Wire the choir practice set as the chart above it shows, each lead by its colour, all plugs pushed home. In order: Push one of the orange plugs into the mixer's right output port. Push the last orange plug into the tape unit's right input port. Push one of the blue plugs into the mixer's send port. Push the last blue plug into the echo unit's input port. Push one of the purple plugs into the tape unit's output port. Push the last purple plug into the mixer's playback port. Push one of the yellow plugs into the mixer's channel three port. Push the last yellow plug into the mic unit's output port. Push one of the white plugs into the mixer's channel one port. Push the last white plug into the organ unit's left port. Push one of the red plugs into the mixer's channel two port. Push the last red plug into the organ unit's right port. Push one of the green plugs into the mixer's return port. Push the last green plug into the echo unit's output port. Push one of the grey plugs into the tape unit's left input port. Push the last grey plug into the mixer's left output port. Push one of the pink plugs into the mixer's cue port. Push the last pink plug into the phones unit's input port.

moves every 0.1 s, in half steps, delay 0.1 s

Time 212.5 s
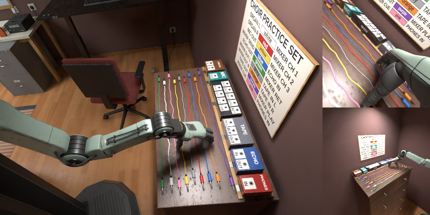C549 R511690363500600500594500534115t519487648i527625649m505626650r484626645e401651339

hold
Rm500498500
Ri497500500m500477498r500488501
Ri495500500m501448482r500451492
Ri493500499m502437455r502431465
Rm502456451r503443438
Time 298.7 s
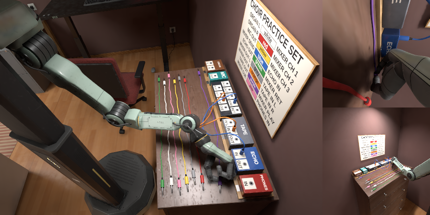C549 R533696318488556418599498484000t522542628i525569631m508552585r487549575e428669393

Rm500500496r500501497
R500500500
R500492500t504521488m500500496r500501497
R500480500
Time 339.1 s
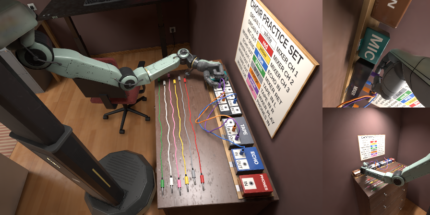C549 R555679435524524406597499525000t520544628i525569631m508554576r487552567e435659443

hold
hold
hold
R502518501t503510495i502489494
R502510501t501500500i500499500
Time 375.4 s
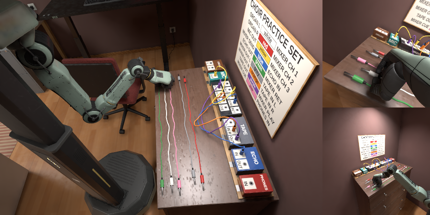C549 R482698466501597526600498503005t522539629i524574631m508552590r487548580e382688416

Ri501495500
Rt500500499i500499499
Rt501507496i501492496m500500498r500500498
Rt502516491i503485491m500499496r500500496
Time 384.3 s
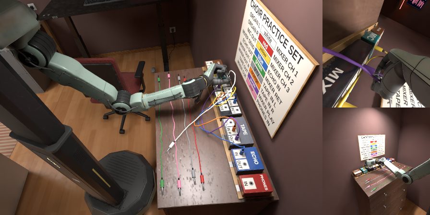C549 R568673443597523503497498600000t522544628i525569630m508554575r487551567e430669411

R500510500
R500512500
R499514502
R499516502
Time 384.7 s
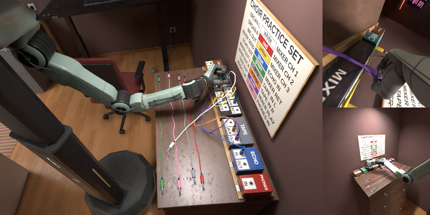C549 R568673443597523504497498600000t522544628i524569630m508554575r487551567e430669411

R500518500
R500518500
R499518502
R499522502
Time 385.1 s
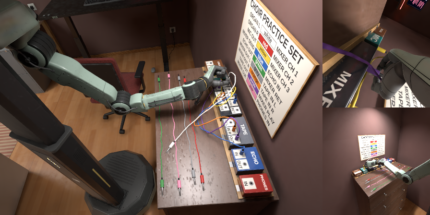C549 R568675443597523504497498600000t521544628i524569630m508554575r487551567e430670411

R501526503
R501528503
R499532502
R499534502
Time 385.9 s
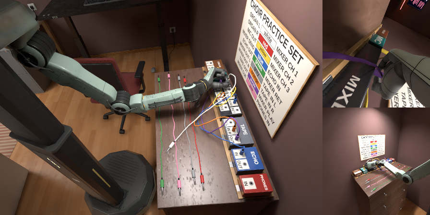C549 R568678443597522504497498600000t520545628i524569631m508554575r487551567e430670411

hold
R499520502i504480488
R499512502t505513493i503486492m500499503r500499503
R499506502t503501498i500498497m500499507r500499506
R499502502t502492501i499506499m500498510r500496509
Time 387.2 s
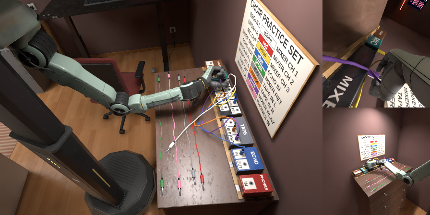C549 R565675443597523504497499600013t523533629i523579631m508553589r487548580e427672411

R468448497500502500500t499502500i500498500
R477444492500504500500
R478438482499510502500
R476434472500516504500
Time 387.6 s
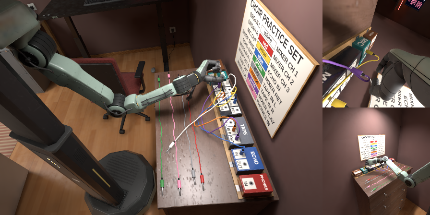C549 R558664442597523502498499600010t522536629i523577631m508553589r487548580e423674411

R478440464499520506500
R480448456499526506500
R481458450501530507500
R479468446503532508500
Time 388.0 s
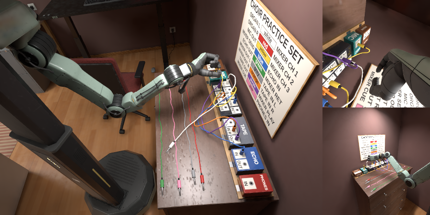C549 R553651434595527487514499599010t522536629i523577631m508553589r487548580e422675411

R474476441503534508500
R468482440503536506500
R463490442505538507500
R460498443505538507500
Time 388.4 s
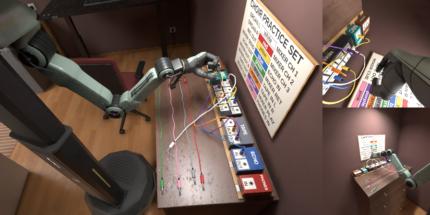C549 R547645420588533465538498593010t522536629i523577631m508553589r487548580e420676411

R457504444506536505500
R454508445507536504500
R452512446508538506500
R451514447508538506500
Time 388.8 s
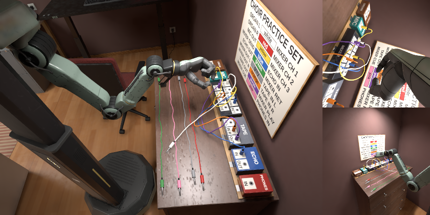C549 R537646406573539445562496579010t522536629i523577631m508553589r487548580e415679412

R452518450509536505500
R453520451507536504500
R455522452506538505500
R456524455506538505500
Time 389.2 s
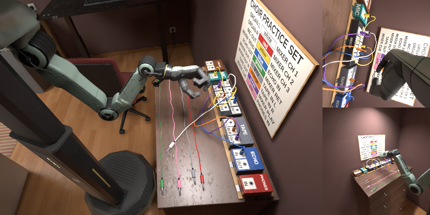C549 R525650394555546430581493558010t522536629i523577631m508553589r487548580e409681412

R457526457506536505500
R459526458506536505500
R462526460506538505500
R463528463503538506500
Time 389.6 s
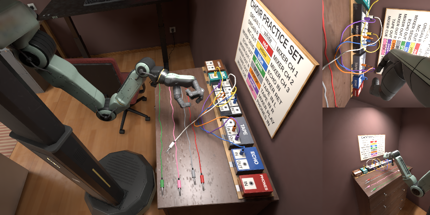C549 R515655383532552421594493534010t522536629i523577631m508553589r487548580e406682413

R464528465502538505500
R465528468503538504500
R466530471503536504500
R467528472501536503500
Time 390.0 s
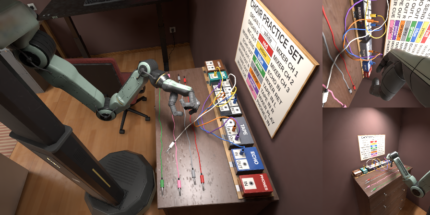C549 R505661375507555417600495505010t522536629i523577631m508553589r487548580e406682414

R469530473501538503500
R471530474501538503500
R470532475500536504500
R470536475500536504500
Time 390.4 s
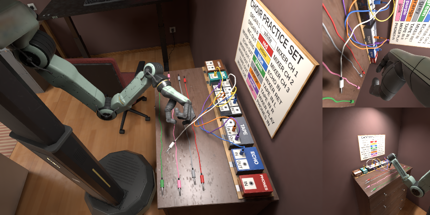C549 R497667369483556419597496476010t522536629i523577631m508553589r487548580e407682414

R470542475501538503500
R473550479501536503500
R481556485499526502500
R487554491500516500500
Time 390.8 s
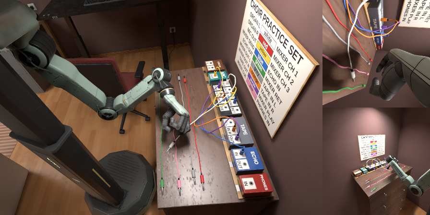C549 R489677363460556428587498450010t522536629i523577631m508553589r487548580e409681414

R493534496500508500500
hold
hold
R500500500
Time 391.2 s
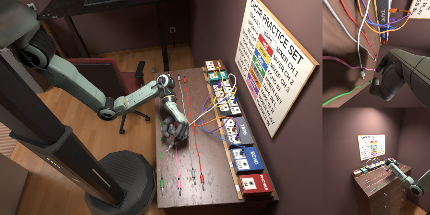C549 R487684362454556431583498444010t522536629i523577631m508553589r487548580e408682413

hold
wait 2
R501500498
hold
hold
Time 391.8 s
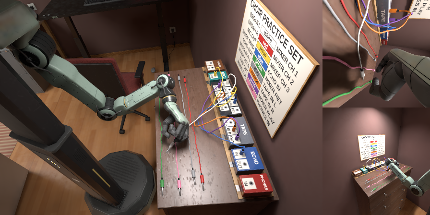C549 R488684362454556431583498444010t522536629i523577631m508553589r487548580e408682413

hold
R499514502t500501500i500497500
R499528502t500500499i500498499
R497534501t501506497i501492497m500500498r500500498
R497534501t500501500i500498500m500500501r500500501
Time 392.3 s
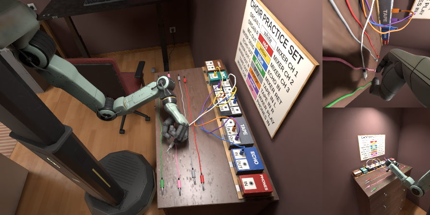C549 R488687362454556431583498444008t522537629i524575631m508553589r487548580e407682413

R499532502t500501500i500498500m500500501r500500501
R499526502t501506498i501494498m500500498r500501498
R496516503t500500501i500501501m500500501r500501500
R490506506m500500501r500500501
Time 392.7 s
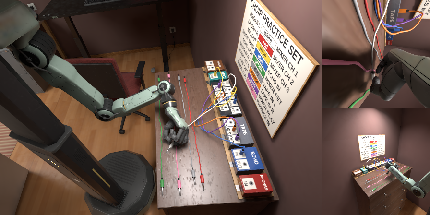C549 R487694363454556431583498444002t522540627i524570629m508553589r487548579e405683413

R490504506i499505502
R493504505
R496506503
R497506501
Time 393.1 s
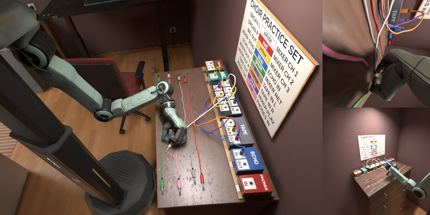C549 R485696364454556431583498444005t522539629i524574631m508553590r487549580e403683413

hold
R500502500
hold
hold
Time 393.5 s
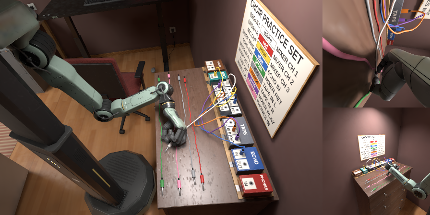C549 R485696364454556431583498444005t522539629i524574631m508553590r487548580e402684414

R498504499
R498506499i500499499
R500506500
hold
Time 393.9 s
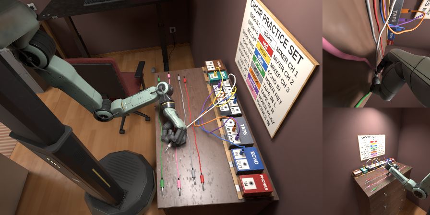C549 R485696364455556431583498444005t522539629i524574631m508553590r487548580e402684413

Ri500499500
hold
Rt500502500
Rt500505500i501495501
hold
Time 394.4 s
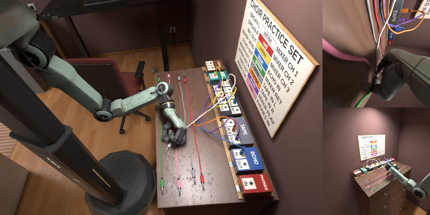C549 R485696364455556431583497444004t522540629i524574630m508553590r487549580e402684413

Rt500504500i500498500
Rt500498500i500498499
Rt501506496i502491495m500500498r500500498
R497506501t502514492i503483491m500499496r500500496
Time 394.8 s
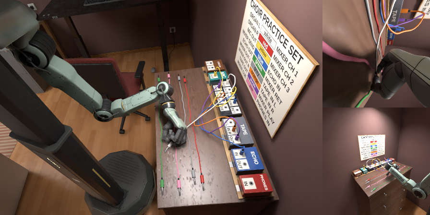C549 R486696364455556431583497444001t522542629i524573631m508553589r487549580e402684414

Rt503519489i505479488
Ri504480489m500500496r500500496
Rm500500496r500500497
Rt503519489m500500496r500500497
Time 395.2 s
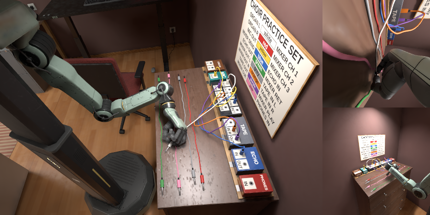C549 R486696364455556431583497444000t522544628i524571631m508552584r487549575e402684413

Ri504479488m500500496r500501497
Rm500500496r500501497
hold
R497498501t503519489m500501497r500501497
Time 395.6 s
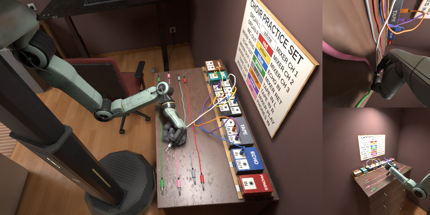C549 R486696364455556431583497444000t522544628i525571631m508552579r487550571e402684413

R497484501
R502462505503502499500
R509442514502502496500t503520488m500501499r500501498
R524430533506502489500
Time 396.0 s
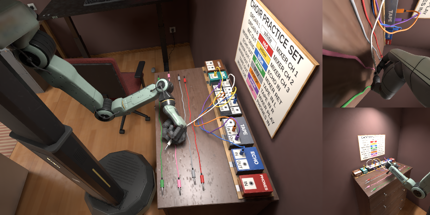C549 R486691365454557432582498443000t522544628i525570631m508553577r487550569e404683414

R538426553509504482500
R548432568512506477500
R554444573514506473500
R555454576517506473500
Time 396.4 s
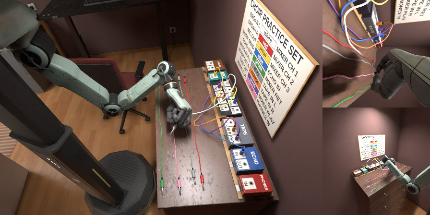C549 R495676377462568438580490440000t522544628i525570631m508554576r487551567e414679417

R553458580517506473500
R555460581517504473500
R555462581516502474500
R553460580517502475500
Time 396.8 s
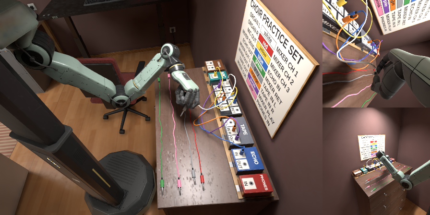C549 R508667396476582448574481436000t522544628i525570631m508554576r487551567e425672424

R553458580518502473500
R551458580518502473500
R548458581517502475500
R548456581516502477500
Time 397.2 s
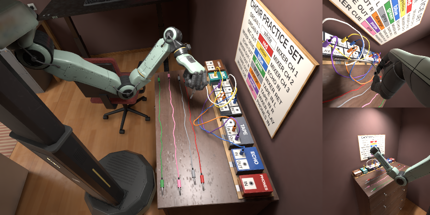C549 R520658414492591460569476432000t522544628i525570631m508554576r487551567e434664432

R546452580516504477500
R543450581516504477500
R540450584516504477500
R538452583518506478500
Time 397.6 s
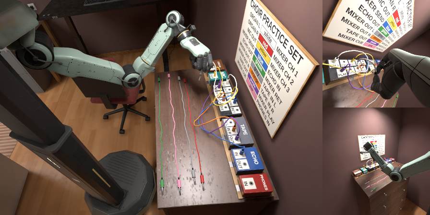C549 R531648433507596471562473426000t522544628i525570631m508554576r487551567e441654441

R537454585517506480500
R536460586519506481500
R535468588522506480500
R533484587523504478500
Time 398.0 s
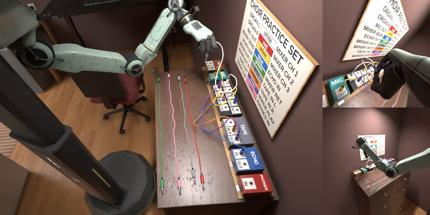C549 R540639453520597484554476419000t522544628i525570631m508554576r487551567e446643451

R532502586525504479500
R529524583528502481500
R527544577530500482500
R523564568530500482500
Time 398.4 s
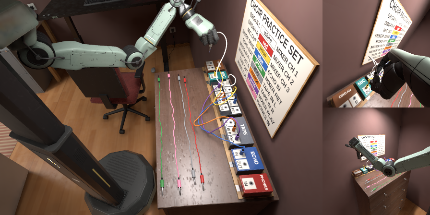C549 R547641473534594502548484414000t522544628i525570631m508554576r487551567e447637457

R520578562527498483500
R515590553526496484500
R514594543523496487500
R508586527516498490500
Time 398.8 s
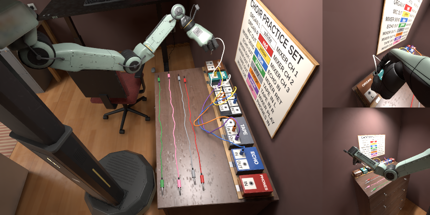C549 R552658487545587521548496412000t522544628i525570631m508554576r487551567e442643458

R502568513510498494500
R501540503
hold
hold
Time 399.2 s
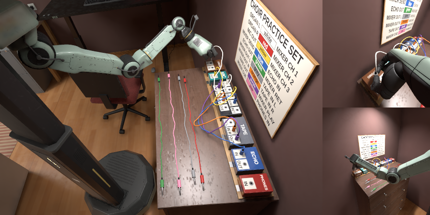C549 R553670491548584526549500413000t522544628i525570631m508554576r487551567e439649456

hold
R498506499502500501500
R499512497
R497514496
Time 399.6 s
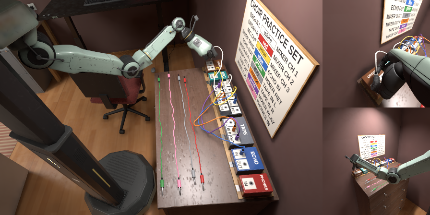C549 R553671491547584527549501413000t522544628i525570631m508554576r487551567e438649455

R497514496502500501500
R498514499
R500512500
R500510500
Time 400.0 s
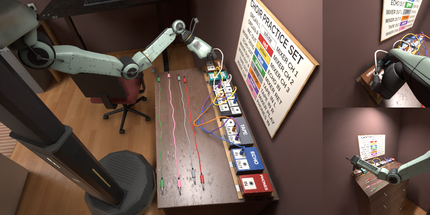C549 R552674490547584528549502413000t522544628i525570631m508554576r487551567e438651454

R500508500
hold
hold
hold
R500504500
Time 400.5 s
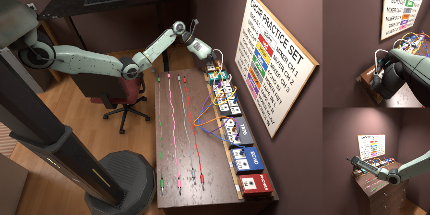C549 R553675490547584528549502413000t522544628i525570631m508554576r487551567e437651454

R500510500
R500510500
R497510501
R497512501
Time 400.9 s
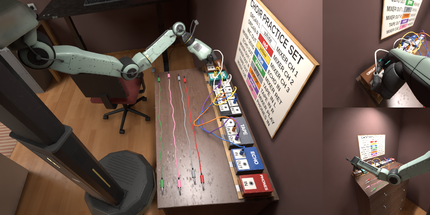C549 R553676490547584528549502413000t522544628i525570631m508554576r487551567e437651454

R499512502
R500514500
R500514500
R499514502
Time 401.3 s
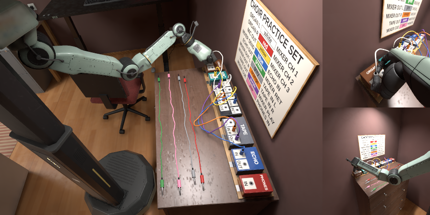C549 R553678490547584528549502413000t522544628i525570631m508554576r487551567e437652454

R499516502
R500520500
R500524500
R499526502
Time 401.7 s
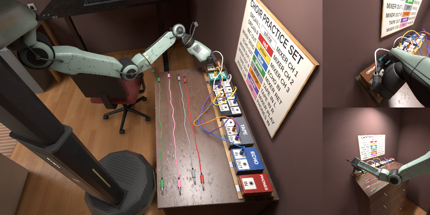C549 R553679490548583528549501413000t522544628i525570631m508554576r487551567e437652454

R501530503
R501530503
R502526501
R502524501
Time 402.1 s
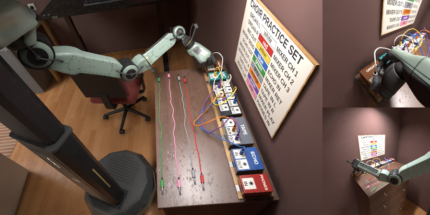C549 R553681490547584528549501413000t523544628i525570631m508554576r487551567e437652454

R501524503
hold
hold
R501518503t501511495i501489495
R501510503t500500501i500499500
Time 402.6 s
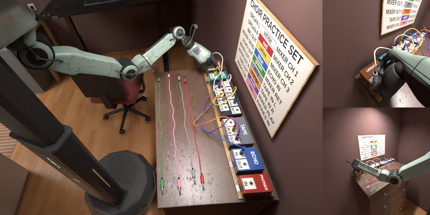C549 R553682490548583528549501413000t523544628i525570631m508554576r487551567e436652454

R504506502t500499500i500501500
R504500502
Rt500499500i500501500
R499494502t500499500i500501500
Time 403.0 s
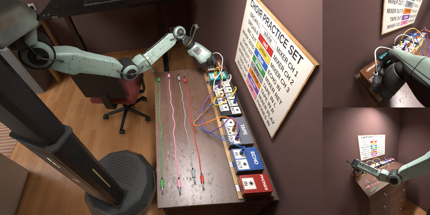C549 R553682490547584528549502413001t522542628i525572631m508554576r487551567e437652454

R496492498t501494500i500505500m500500501r500500501
R495490497t500493500i499506499m500499506r500498506
R488486494t500495500i499504499m500500507
R479480489i499501500m500500507r500499506
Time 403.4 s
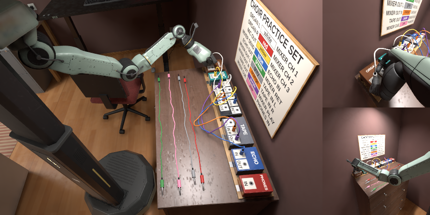C549 R552680490547584528549502413009t523536628i524577631m508553580r487550571e436652454

R473468483m500500507r500499507
R469456482i500499500m500499506
R473446483
R476442485499496502500r500500502
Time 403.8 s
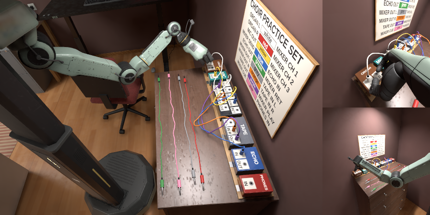C549 R546672486547584528549502413010t522536628i524577631m508553589r487548578e433656452

R476432485496488503500r500500501
R475426483495480504500
R474438480495472506500
R475460478493466505500
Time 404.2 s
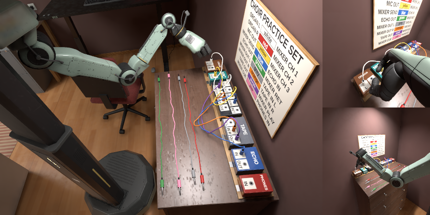C549 R540657483542585531558501419010t522536628i524577630m508552589r487548580e433657450

R473482474492466507500
R467498472492464507500
R460512468491464504500
R457524466489464503500
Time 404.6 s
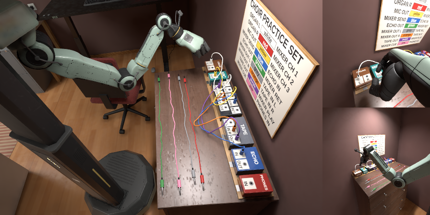C549 R533654477529589535578499437010t522536628i524577630m508552589r487548580e433661444

R456534463489464503500
R458542464489464503500
R462550469489466503500
R466554471491466504500
